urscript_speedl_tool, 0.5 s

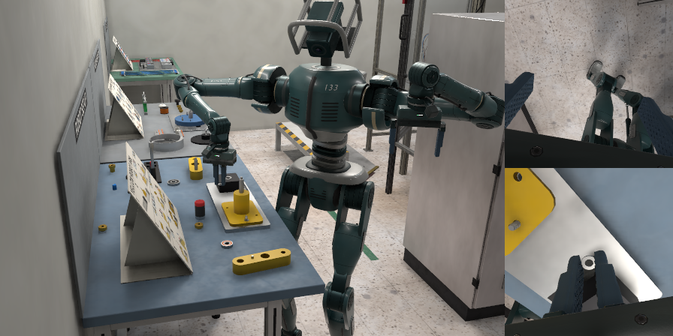R -114 678 1668, 0 100 1, -97 -1 25, 14. L 448 439 1312, 0 100 0, -98 0 19, 110. Base. Camera 1608, 0 35 94, 100 0 0

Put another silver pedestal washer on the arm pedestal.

speedl(in_tool([0.086, -0.136, 0.014, 0.01, 0.00, 0.04]), a=5) # right
rq_move(255) # right
speedl(in_tool([0.000, 0.000, 0.000, 0.00, 0.00, 0.00]), a=5) # left
rq_move(0) # left
set_base([0.000, 0.000, 0.000])
